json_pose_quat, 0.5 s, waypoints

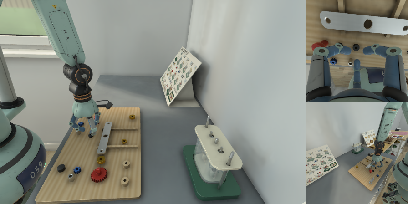R 243 138 45, 1 0 -100, -44 -90 -1, 32, tips 0 -24 133, 21 12 132, -21 12 132. Base. Camera 442 -410 492, 9 86 -49, 100 -8 4
{"arm": {"position": [0.243, 0.138, 0.045], "rotation": [0.003, -0.975, 0.223, -0.004], "gripper": 0.032, "thumb": [0.000, -0.024, 0.133], "index": [0.021, 0.012, 0.132], "middle": [-0.021, 0.012, 0.132]}, "base": [0.000, 0.000, 0.000]}

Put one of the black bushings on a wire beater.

{"arm": {"position": [0.242, 0.139, 0.010], "rotation": [0.003, -0.975, 0.223, 0.000], "gripper": 0.033, "thumb": [0.000, -0.024, 0.132], "index": [0.021, 0.012, 0.133]}}
